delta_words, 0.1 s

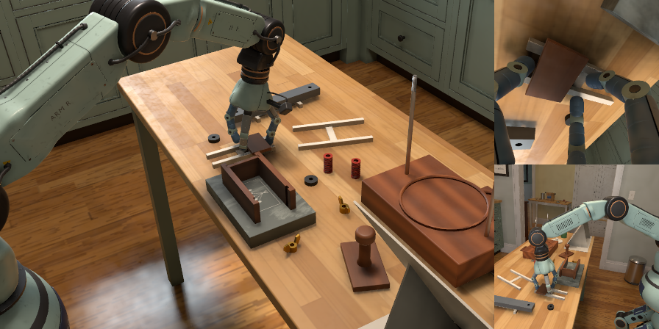R -65 747 1157, -21 97 -9, -90 -23 -36, 51, tips 0 -59 147, 18 10 146, -18 11 147. Base. Camera 779, -5 57 82, 100 8 0

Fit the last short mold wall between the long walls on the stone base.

R down 7 away 1 tipaway 0 open 1t500500500i499499500m500500500 B500500500
